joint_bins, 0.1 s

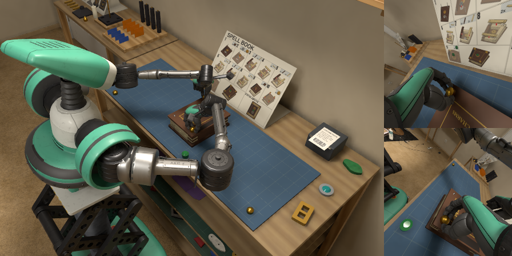R joints 92 49 -91 102 112 -59 -47, 458 -73 92, 0 0 -100, -3 100 0, 17, tips 15 30 124, 24 63 125, 6 61 126, -10 43 56, -22 42 51. L joints 82 1 -70 54 30 -105 99, 631 50 94, 0 0 -100, -54 -84 0, 18, tips 14 -31 124, 24 -64 125, 6 -63 125, -10 -43 56, -22 -42 51. Torso joints 258. Base. Camera -193 -859 1081, 46 56 -70, 77 -63 0

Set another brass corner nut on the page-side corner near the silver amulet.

128 128 128 128 128 128 128 5 128 128 128 128 128 128 128 128 128 128 128 128 128 128 128 128 128 128 128 128 128 128 8 128 128 128 128 128 128 128 128 128 128 128 128 128 128 128 128 128 128 128
